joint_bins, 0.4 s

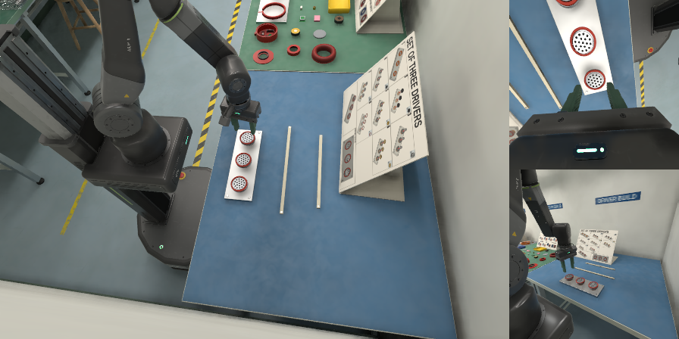R joints -27 34 119 0 27 128, 377 88 94, 1 0 -100, -98 20 0, 47. Torso joints 494. Base. Camera 551 -449 840, -14 46 -88, 99 13 -9

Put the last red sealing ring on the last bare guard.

144 95 125 128 164 112 190 128 128 128 128
